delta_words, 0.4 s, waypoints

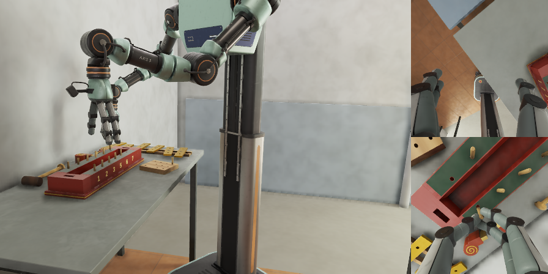R -465 334 1521, -4 99 -11, -77 -10 -63, 0, tips 0 -6 144, 12 9 146, -12 1 144. L -277 167 831, 0 100 0, -64 0 77, 126, tips 0 75 145, 12 -74 147, -12 -74 147. Base. Camera 1222, 0 20 98, 100 -2 0

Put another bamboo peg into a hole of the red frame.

R right 4 down 8 near 1 tipnear 1 tipleft 1 open 1t500513493i500484493m500494497 L right 0 B500500500
